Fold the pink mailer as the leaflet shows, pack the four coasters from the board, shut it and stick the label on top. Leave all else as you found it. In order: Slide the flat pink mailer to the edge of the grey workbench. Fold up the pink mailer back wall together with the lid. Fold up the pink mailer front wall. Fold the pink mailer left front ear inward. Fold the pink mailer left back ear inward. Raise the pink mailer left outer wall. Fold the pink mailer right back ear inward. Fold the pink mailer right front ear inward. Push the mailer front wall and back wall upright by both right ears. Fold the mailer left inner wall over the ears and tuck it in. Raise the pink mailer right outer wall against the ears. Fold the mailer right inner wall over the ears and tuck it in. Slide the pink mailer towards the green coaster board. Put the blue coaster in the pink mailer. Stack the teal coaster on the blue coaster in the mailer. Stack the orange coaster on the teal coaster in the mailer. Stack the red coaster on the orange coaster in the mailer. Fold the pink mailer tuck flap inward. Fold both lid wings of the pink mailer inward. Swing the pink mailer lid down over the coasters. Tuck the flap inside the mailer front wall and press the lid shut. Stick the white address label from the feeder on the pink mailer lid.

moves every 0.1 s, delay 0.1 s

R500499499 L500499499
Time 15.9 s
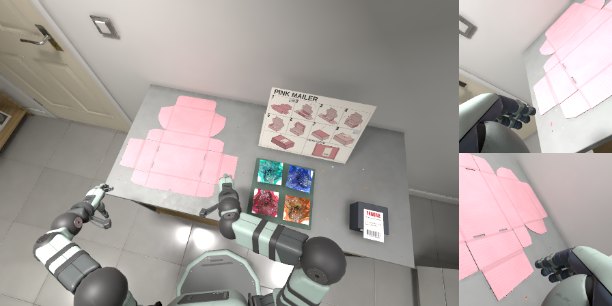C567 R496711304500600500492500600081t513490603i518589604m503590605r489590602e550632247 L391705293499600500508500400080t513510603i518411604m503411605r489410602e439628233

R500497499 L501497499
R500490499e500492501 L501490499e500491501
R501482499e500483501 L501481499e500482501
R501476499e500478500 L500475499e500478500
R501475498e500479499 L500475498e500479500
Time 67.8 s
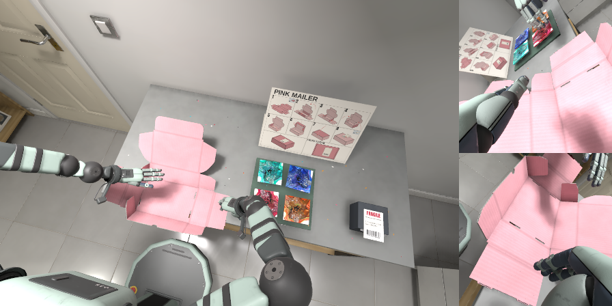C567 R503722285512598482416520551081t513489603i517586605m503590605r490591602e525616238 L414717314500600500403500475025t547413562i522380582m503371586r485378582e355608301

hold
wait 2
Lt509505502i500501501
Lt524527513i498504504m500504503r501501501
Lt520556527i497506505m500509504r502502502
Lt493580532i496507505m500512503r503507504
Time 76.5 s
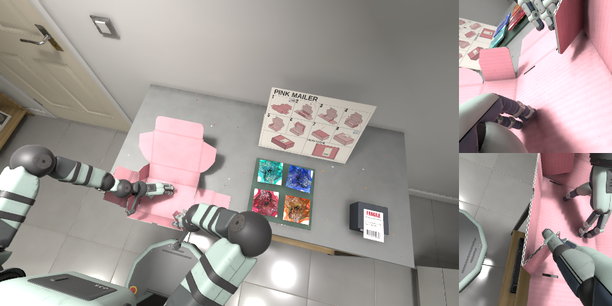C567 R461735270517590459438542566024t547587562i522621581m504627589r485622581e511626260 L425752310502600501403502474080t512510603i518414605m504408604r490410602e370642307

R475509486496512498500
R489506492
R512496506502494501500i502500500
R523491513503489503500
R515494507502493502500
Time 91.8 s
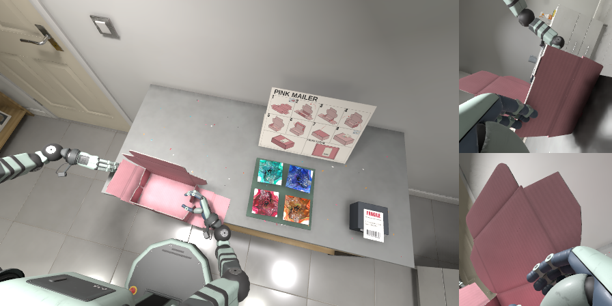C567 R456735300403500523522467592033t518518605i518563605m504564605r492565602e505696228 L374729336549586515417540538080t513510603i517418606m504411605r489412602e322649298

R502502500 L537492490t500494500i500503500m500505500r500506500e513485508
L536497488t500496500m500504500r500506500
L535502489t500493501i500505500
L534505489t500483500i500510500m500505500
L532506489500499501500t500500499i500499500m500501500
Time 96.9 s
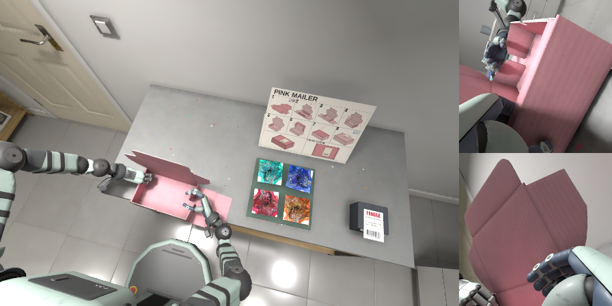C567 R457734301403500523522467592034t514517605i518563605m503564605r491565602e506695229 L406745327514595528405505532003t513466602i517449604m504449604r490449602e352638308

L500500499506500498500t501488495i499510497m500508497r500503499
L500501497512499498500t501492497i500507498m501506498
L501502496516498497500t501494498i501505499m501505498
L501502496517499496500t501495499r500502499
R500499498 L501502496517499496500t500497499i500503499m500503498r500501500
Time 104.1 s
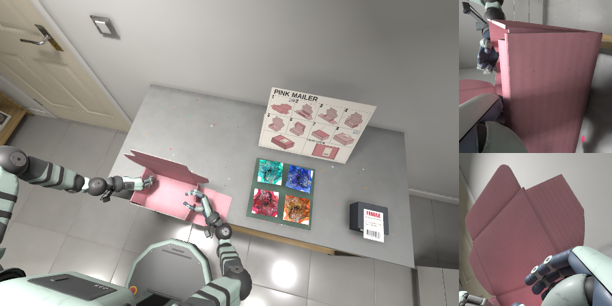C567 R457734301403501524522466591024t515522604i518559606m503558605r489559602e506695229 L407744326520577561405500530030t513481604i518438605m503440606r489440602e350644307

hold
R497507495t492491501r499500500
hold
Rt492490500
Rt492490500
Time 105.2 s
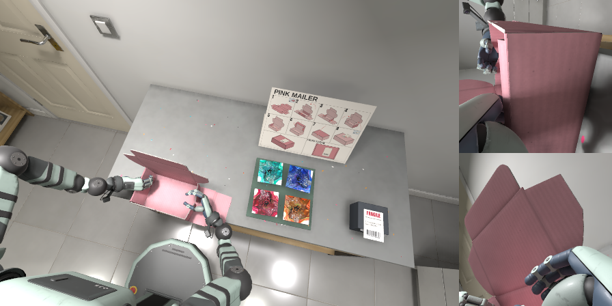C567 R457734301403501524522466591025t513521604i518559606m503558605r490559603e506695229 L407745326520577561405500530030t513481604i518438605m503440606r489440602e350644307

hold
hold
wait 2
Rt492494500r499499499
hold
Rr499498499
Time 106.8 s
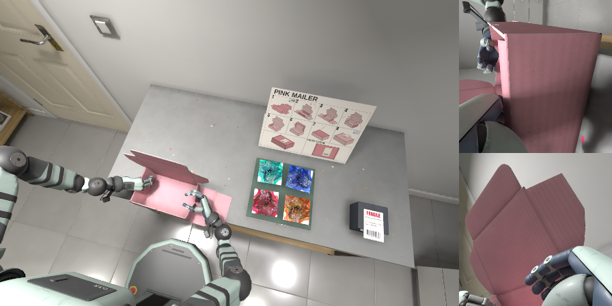C567 R457734301403500524522466591029t512518605i518559606m503559605r489560603e506695229 L407745326520577561405501530029t513481604i518438605m503441605r489440602e350644307

Rr498499499 L501501501t500496500i501500500m500499500r500504500
L499500502500500499500t500496500i500499500m500499499r500504500
L498499502500501499500t500496500i499500500r500504500
L497498501500502499500r500504500
Rt492494499 L498498501500502498500t500496500i500501500m500500501r500499500
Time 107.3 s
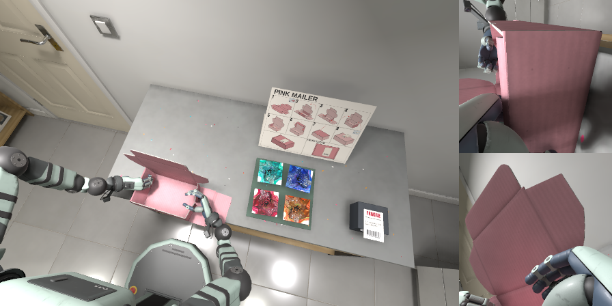C567 R457734301403500524522466591029t513519605i518560606m503560605r489561602e506695229 L407745326521577561405502531023t513475604i518437605m503441605r489446602e349644307

L498499501499501498500m500500501
Lt500496500
Rr498500500 Lt500498500i500502500m500502499
Lt501488496i500509499m500506498r500502499
Lt502478490i499516497m500509497r501504499
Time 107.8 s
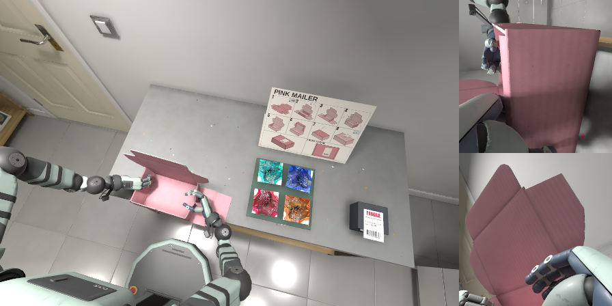C567 R457734301403500524522466591029t513519604i518560606m503560605r489561602e506695229 L406744326523577560405504532021t513472605i518436606m503440606r489444602e348644307

Rr499500501 Lt503473486i499518495m500510496r501504499
Rt492493499 L501499499t503480490i499510497m500506498r500504499
Lt504482491m500504499r500505499
Li500506498
Rt492491499i500502500m500502500r498501500 L503499498500500500500t504483492i500507498m501506499
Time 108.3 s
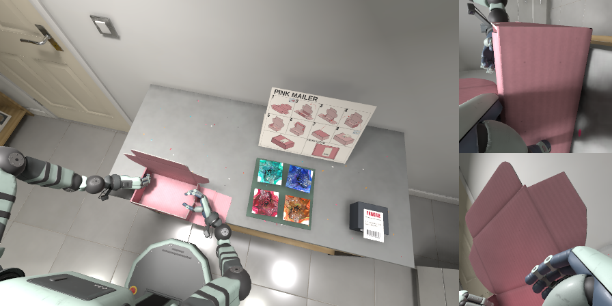C567 R457734301403500524522467592029t513519604i518560606m503560605r490561603e506695229 L405744327523577560405503532004t512464602i517447604m503446604r489446602e348644307

R499507497t492490499 L504502498501498502500t504487495i500504499m501504499
R499506497r498501499 L505505498501497503500t503491497i500501500m500502500
Rt492490499 L505506498t502493498i500499500m500501500
L504508498t503493497i500498500m500499500r500502499
L503511498t503494498i500499500r500501500
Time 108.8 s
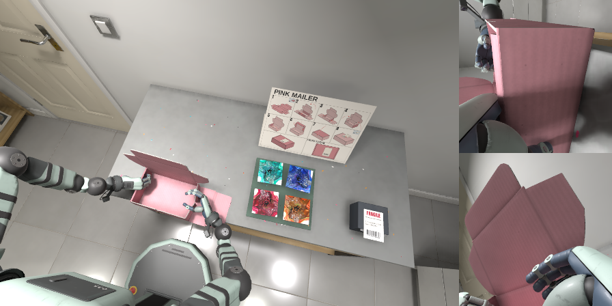C567 R457734301403501524522467592032t512518604i518562606m503562605r489562602e506695229 L406746327519576562404500529006t512466603i517447604m504447604r490448601e349645307

Rr498502500 L503511498t502494498m500501500r500499501
Rt492490500 L501512499m500501500
R498507497 L500513499
Rr499501501 L500515499t503492498r500501500
L499516500t503492498i500499500
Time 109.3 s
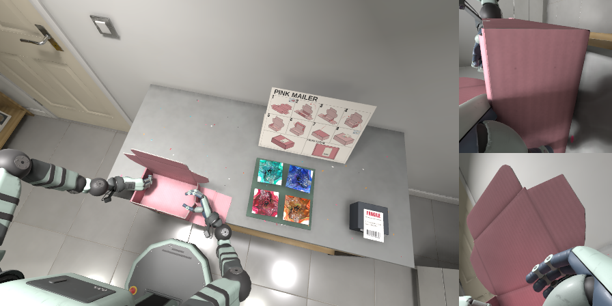C567 R457734301403500524522467592035t512514605i518562606m503562605r489563602e506695229 L406748326519577561404501528010t510469604i517446604m504447605r490447602e350647307

Rt492494499
Rr499499500 L499515500t504492498r500501500
hold
Rt492494499r500499500
Rt492495499 L499512500t504487496i500503500
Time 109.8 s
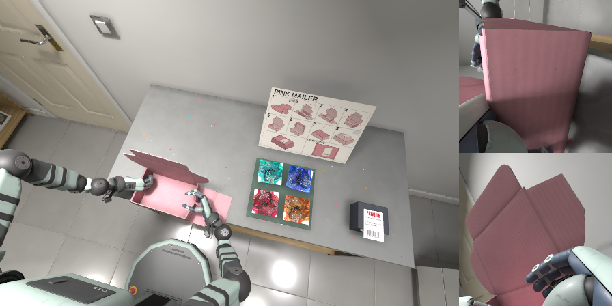C567 R457734301403500524523467592035t513515605i518562606m503562605r489563603e506695229 L407748326518578559404501528011t510470604i517445604m504447604r489448602e351647307

L498504500t505478490i500508498m500504498r500501499
Rr499499499 L499498500t507471485i500512496m500506497r500502499
Rt491495499 L500498500t506473486r500504499
Rt490496499 Lt505474487m500506498r501504499
Lt504474487r501504499
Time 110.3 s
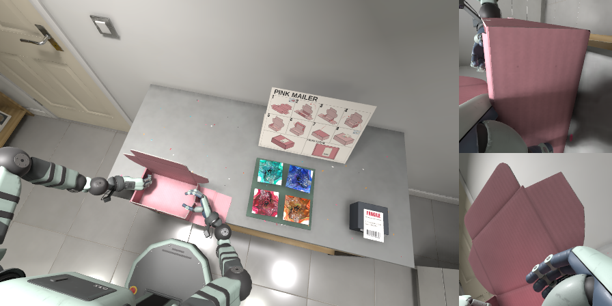C567 R457734301403500524523467592035t514515605i518562606m503562605r490562602e506695229 L406747327517578560404499528004t512467603i518450603m504449603r489449602e351645307

Rt490497498 L501500499
Rt489497498 L501504499
Rt489497498r498501501 L501507499i499508497r500504498
Rt489496499 Lt504473486
Rr498501501
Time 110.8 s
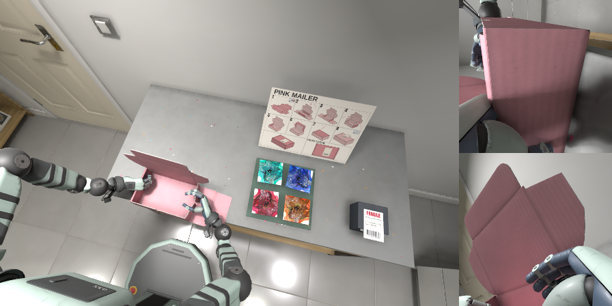C567 R457734301403500524523467592033t513517604i518562606m503562605r490562602e506695229 L406748327518577561404500528004t511467604i517451603m503450604r490450602e351646307

Rt489495499 Lr500503499
Rr498500500
hold
L500508499t503476489i500505499m500504499
Rt489496499 L500510500t502478490i500504499m500503499
Rr498500499 L499513500t504480491m500502499r500502500
L499515500t505481492i500503499
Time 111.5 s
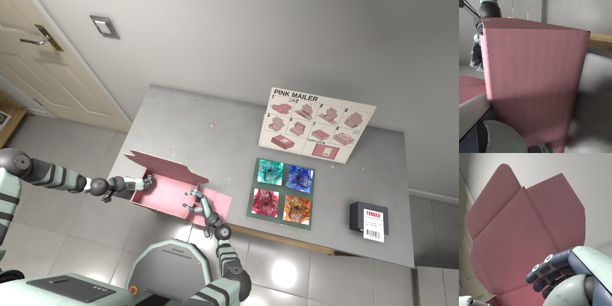C567 R457734301403500524523467592033t513517604i518562606m503562605r489563602e506695229 L406748326518578560404500528004t510468604i517451603m503450604r489450601e351646307

L499516500t504482492i500502499
L498516500t504482493m500501500
Rr499499500 Li500501500r500501500
Lt505482493
Rr500499501
Lt505483494
Rt491495500 Lr501500500
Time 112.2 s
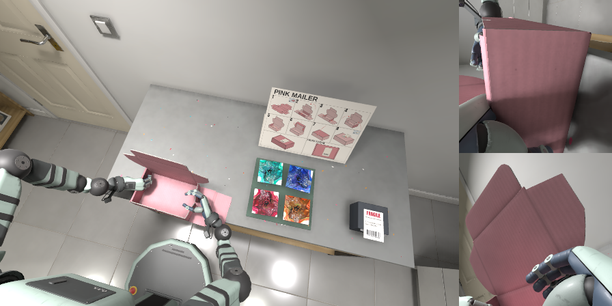C567 R457734301403500524523467592032t512517604i518562606m503562605r489563602e506695229 L406748326518578560404501528005t510469604i517451603m503450604r489450602e351646307

hold
Rt491495499 Lt505484494i500500499
L498512501t504486495i500499500m501500500
L499507500t504487495
R499506499 L499502500t504488496i500499501
R500504498 L500498500
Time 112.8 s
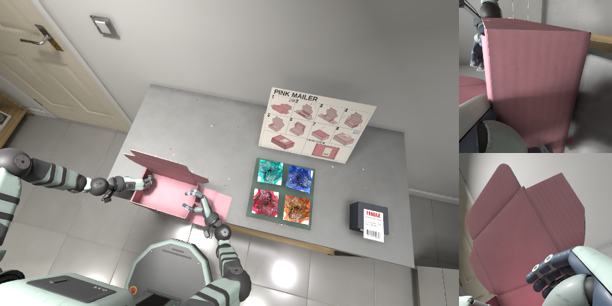C567 R457734301403500524523467592033t513516605i518562606m503562605r490563603e506695229 L406748326517578560404500528006t510468604i517449604m504449604r490449602e351646307

R500502497r499499499 L500498500t503490497m499500500
R499501497
L501499499t500494498i500499500
R499502497t493497499
Rr499501500 Lt499494498i500498500
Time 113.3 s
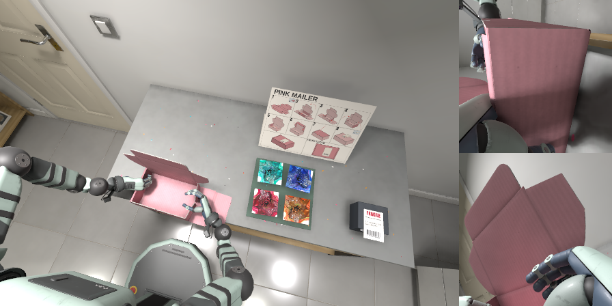C567 R457733301403500524523468592034t510515604i518562606m503562605r489562602e507694229 L406747327518577561404500529008t512469604i517447604m503448605r490449603e351645307

Rt495497499
hold
Rt496497500r500500501 Lt499493498
Rt497497500
L499499499t498493498
Rt498498500
hold
Rt498498500
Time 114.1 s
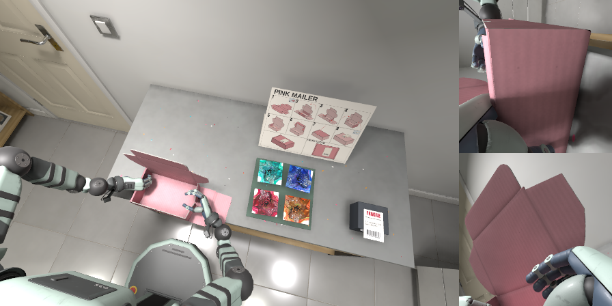C567 R457733301403500524523468592034t511516604i518562606m503562605r489563603e507694229 L406747326519577561404500529009t511469604i517446604m503448605r490449603e350645307

Rt498498500
Rr500500499
R499500498t499498500
R499499498 Lm501501499
hold
Rt500499500
Rr500500501
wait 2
R499498499t501500500r500499500
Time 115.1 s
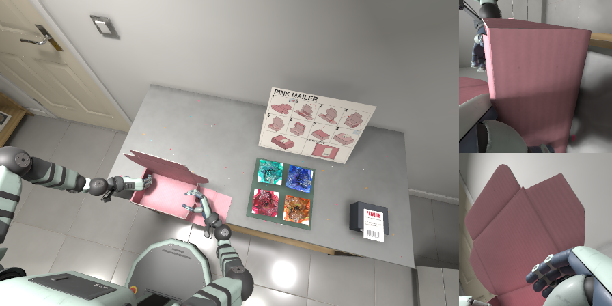C567 R457733301403500524523468592035t511515605i518562606m503562605r490563602e507694229 L406747327519577561404500529009t511469604i517446604m504447604r490449603e350645307

R499497499
Rt501501500
hold
R500499500t500502500 Lm500501500
hold
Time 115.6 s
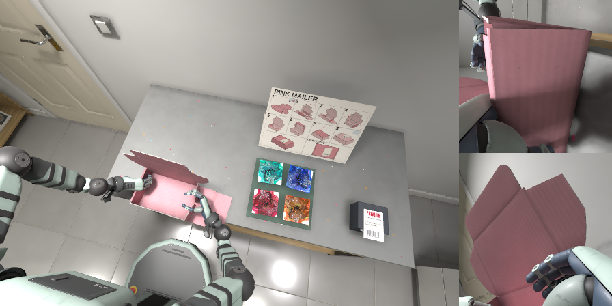C567 R457733301403499524523468592034t513516605i518562606m503562605r490562602e508693229 L406747327519577561404500529009t511469604i517446604m504447605r490448603e350645307

hold
hold
R499499498
hold
R499499498
hold
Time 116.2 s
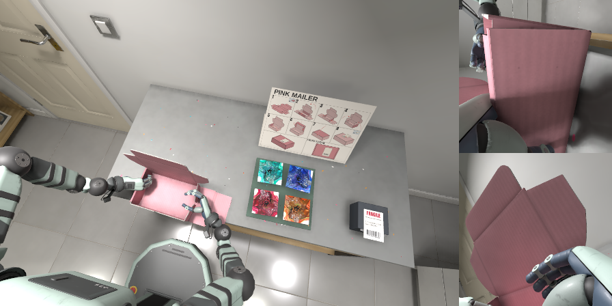C567 R457732300403499524523468592033t513517605i518562606m503562605r490562602e508693229 L406747327519577561404500529009t511469604i517446604m504447605r490448603e350645307

hold
R500501501
R501503503
hold
hold
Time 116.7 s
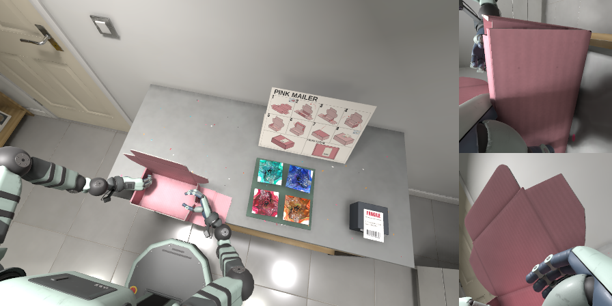C567 R457733301403499524523468592032t514517605i518562606m503562605r490562602e507694229 L406747326519577561404500529009t511469604i517446604m504447605r490448603e350645307

R499500499t498499500
hold
Rt498498500
R500501501
R500502503t497498500r499501499
R500501502t497498499
hold
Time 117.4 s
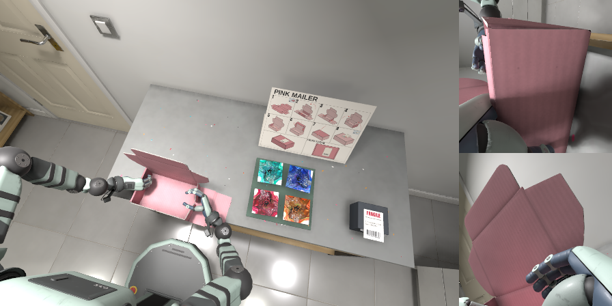C567 R457733302403500524523468592033t513516605i518562606m503562605r490562602e506695229 L406747326519577561404500529009t511469604i517446604m504447605r490448603e350645307

Rr499501500
Rt498499500
Rt499500501i500499500m500498500r499500501 Lt498492497i500501500m500502499
Rt500503500i500497499m500499500r499498501 Lt499487495i500504499m500504499
Rt501513498i500491498m500496499 Lt499485494i500505499m500504498r500503499
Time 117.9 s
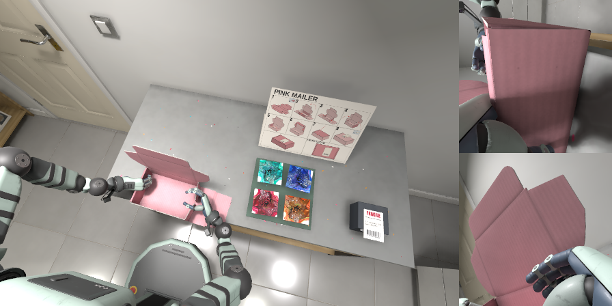C567 R457733302403500524523467592033t512516604i518561606m503561605r490563602e506695230 L406747326519577561404500529009t511469604i517446604m504447605r490448603e350645307

Rt502521495i499488497m500494498 Lm500504499r500504499
Rt500498500i500503500m500501500 Lt499485494m500504499
Ri500507502m500503501 L501500499
Rm500503501 L501502499
Rt500495501
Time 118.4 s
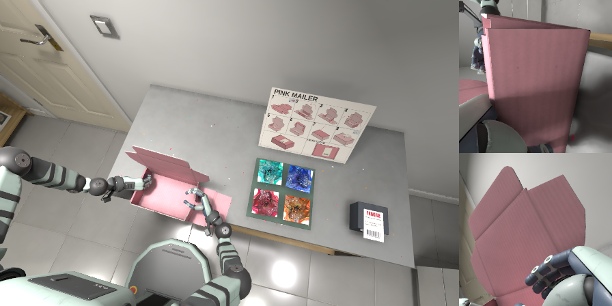C567 R457733303403500524523467592026t513521604i517559605m503560605r490561602e506695230 L406747327518577561404500529005t511468604i517449604m504450604r490450603e351645307

L500502499t500482493i500503499
Rr499499499 Lt501480491i500504498m500504498
R500500500500500500500 L500500500500500500500r500503499
Rt500499500
R500500499 Li500504499
Rr498500500
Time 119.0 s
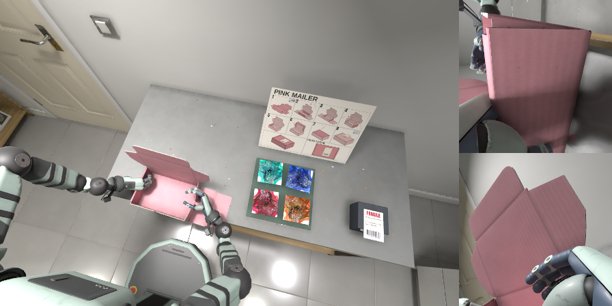C567 R457733303403500524523466591030t513518604i518561606m503560605r490560601e506695230 L406747327518577561404500528004t510467604i517450603m504450604r490450603e351645307

Rr498501501
R500500499 Lt501479491m500505498r501504498
R501501501 L501503499502501499500
R501501502498499501500 L501505499502502499500
hold
L500505499501501499500r500503499
Rr500501500 Lt501478490
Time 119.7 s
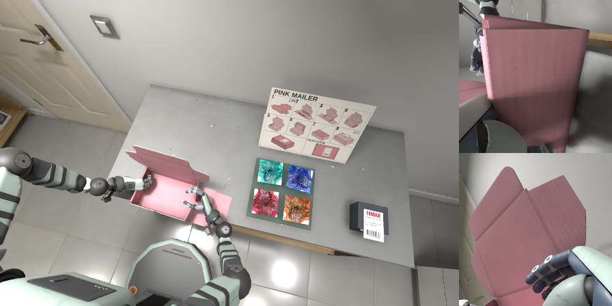C567 R458733303403500523522467592030t513518604i518561606m503560605r489561602e506695230 L406747327518577561404500529004t510468604i517450603m504450604r490450602e351646307

Lm500504498
R500501499500500500500
R499498497503500499500
R498497494505500499500r499500500
R497496491506500499500
R497497490506500498500
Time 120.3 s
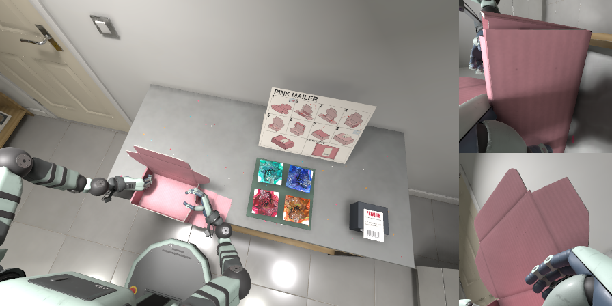C567 R457732302403500524522462590030t513518604i518561606m503560605r489561602e505695230 L407747327519577561404500529004t510467604i517450604m504450604r490449602e351646307

R498501495r501500500
R500504500
R500504504t499500500
R501504505
R501503506
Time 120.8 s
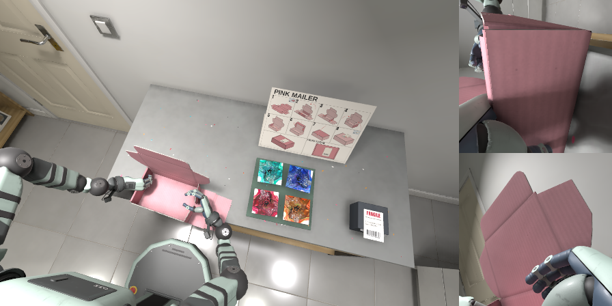C567 R457733301403501524521458588030t514518604i518561606m503560605r490561602e503697229 L407747327519577561404500529004t510467604i517450604m504450604r490449602e351646307

R501504505
Rt497499500
hold
hold
hold
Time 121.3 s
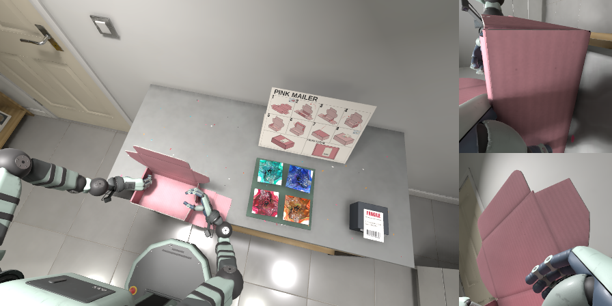C567 R457734302403501524521458588029t514519604i518561606m503560605r490561602e500698230 L406747327519577561404500529004t510467604i517450604m504450604r490449602e351646307

R501503501t496498500 L500507499t502480491i500503499
R501504502t496497500 L500509499t501482492i500502499
L499511499t501483493i500501500m500504498
L499513500t505484493i500502499m500502499r500503499
L499515500t505484494
Rt497496500 L499516500t505485495
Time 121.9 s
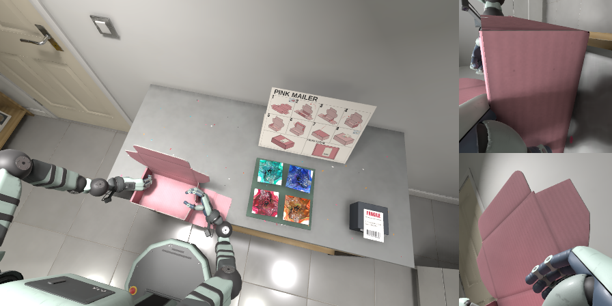C567 R457734303403501524521458588028t513520604i518561606m503560605r490561602e499699230 L406748326519577561404501528005t509468604i517450604m503450604r490450602e351647307

Rt497495501 Li500501500
L498516500m500501500
hold
Rt498496500
Lt506485495
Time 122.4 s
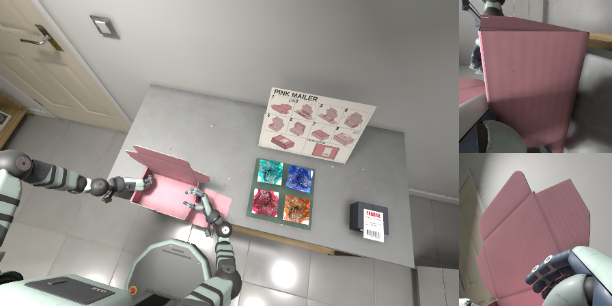C567 R457734303403501524521458588030t512518605i518561606m503560605r490561602e499699230 L406748326519577561404501528005t508468604i517450603m503450604r490450602e351647307

hold
Rt498496499
hold
Rt499495499
hold
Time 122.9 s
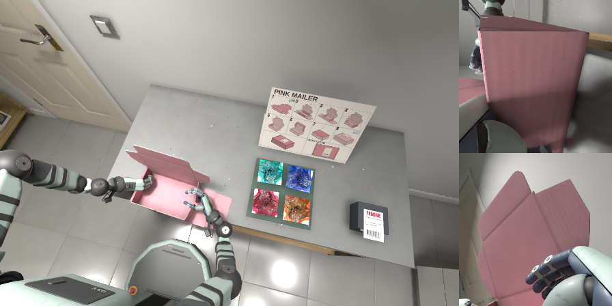C567 R457734303403501524521458588028t512520604i518561606m503560605r490561602e499699230 L406748326519577561404501528005t508468604i517450603m503450604r490450602e352647307

L499513501t503491498r500501500
L499507500t501498500i500501500m500501500r500501500
Rt498493501 L500501501503503500500t500501500i500499500m500499500r500499500
L501496501
L501493501t500500499i500498500m500498500r500498500
Rr499500500 Lt500500499m500498500r500498500
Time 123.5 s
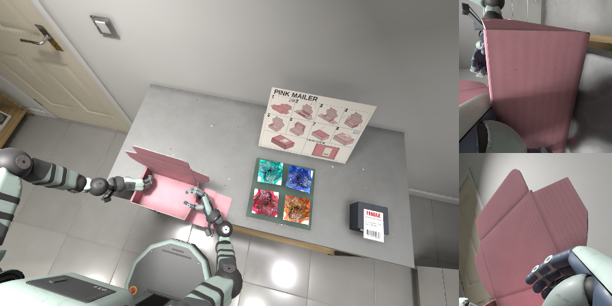C567 R458734303403501524521458588031t513517605i518561606m503560605r490561602e500699230 L406747326519577561405500530009t508471605i517449604m503449604r490449602e352646307

L501498501t500503499i500496500m500496500r500496500
Rt497497500 Lt502511500i500492501m500493500r500493500
Lt503509501i500492502m500495501
Rt497498500r498500500 Li500495501
Lt502501500
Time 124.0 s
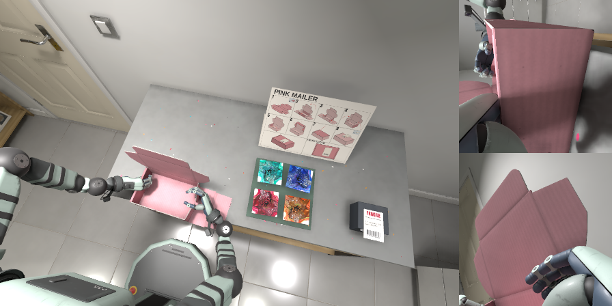C567 R458734303403501524521457588032t513516605i518561606m503560605r490561602e500699230 L406746326520576562405500531024t510479604i517442605m503443605r489442602e351645307

Rt497499499 Li500501500
Lt501500500
Rt498499499 L502501501m500499500
Rt498499500r500500499
hold
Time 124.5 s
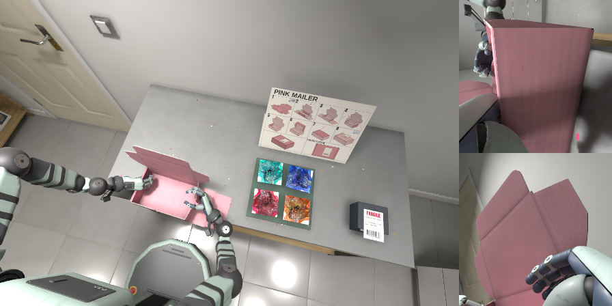C567 R458734303403501524521457588030t512518604i518561606m503560605r489561602e500699230 L407746327520576562405500531026t512480604i517441605m503441605r489441602e351645307

hold
L501479501492500502500t500503500i500497500m500497500r500497500
L501460501485500504500t500506500i500494500m500494500r500493500
R499503498499499501500r499500501 L503456500483498505500t500509500i500491500m500491500r500490500
L505464497483496505500t500511500i500490500m500490500r500489500
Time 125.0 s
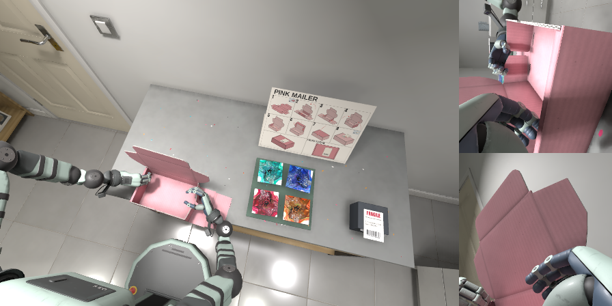C567 R458734303403501524521457588030t512518604i518561606m503560605r490561602e500699230 L407733326516586549404501530037t512485605i517435605m503435605r489435602e352628307

Rr499500501 L510477495484492503500t500512500i500489500m500489500r500489500
L515490492486489502500t500512500i500489500m500489500r500489500e506487497
L517497491487488501500t500512500i500489500m500489500r500489500e507495499
Rt499499500 L517499490487487501500t500510500i500491500m500491500r500491499
L517499490487487501500m500494500
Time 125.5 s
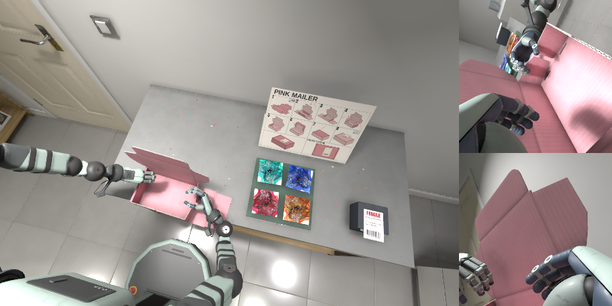C567 R458734303403501524521457588030t512518604i518561606m503560605r489561603e500699230 L412727322506596528401503512070t512502605i517419605m503420605r489419603e355620305

L516500490488487501500
Rt500499500 L516500491488487501500r500499500
Rr499500499 L517502491488487500500
Rt500499501 L517514492490489500500
R500502499 L517528493492492501500
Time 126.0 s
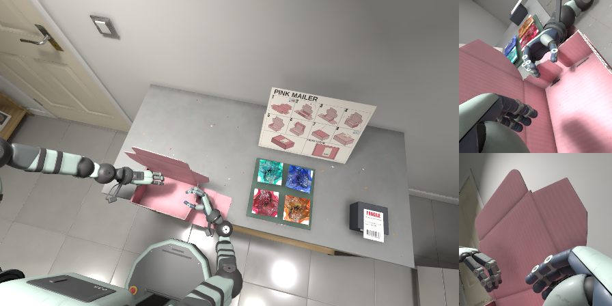C567 R458734303403501524521457588030t512518604i518561606m503560605r489561602e500699230 L421728316501600507401502487078t512506604i517416605m503415605r489415602e361619305

R501492498499499498500 L516540497
R503483496500498495500t501501500 L513546499499499500500
R508484492503497490500r501500500 L508541498
R509492487504496486500t501501499 L501532496
R509497486504496484500 L496522496
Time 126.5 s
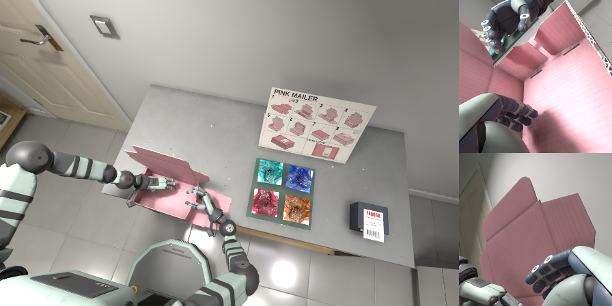C567 R460730301403511520513454588030t512518605i518561606m503560605r489561602e511690232 L428749315500600501402500482078t512506604i517416605m503415605r489415602e370638307

R510500487504496483500 L494514498
R511502488504495483500
R511502489504495483500 L494510499
R510502490504496483500 Lt501500500m501500501
R510502490504496483500 Lt501499500
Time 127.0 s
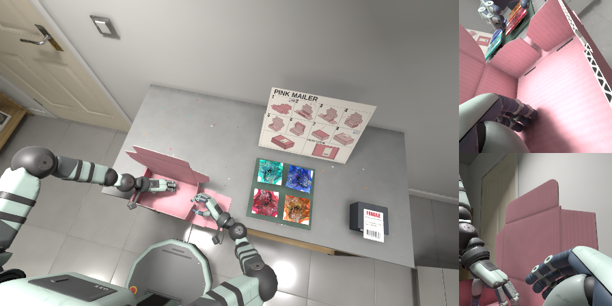C567 R467731293411543515488446584030t513518604i518561606m503560605r490561602e523672233 L428752314502600502402502482078t512507604i517416605m503416604r489415602e370643307

R509501489504495483500
R509501488504495483500
R509501488504495483500 Lm500500502
R509502489504495483500 Lt501498501
R509502489504496483500
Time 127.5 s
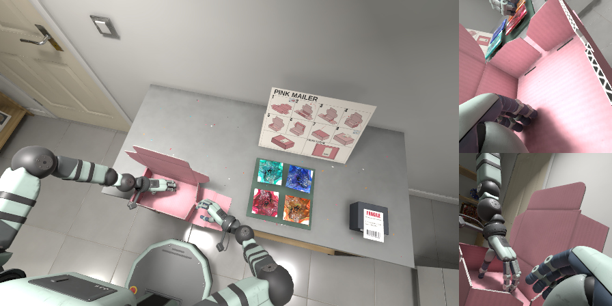C567 R472732287426566512466447578030t513518604i518561606m503560605r490561602e528660233 L428752314502600502402502482079t512507604i517416605m503415604r489415602e370643307

R510502489504496483500
R509501488504495483500
R509501488504495484500 Lt501498500
R509502488504496484500e504479495
R509503489504496483500e503481495
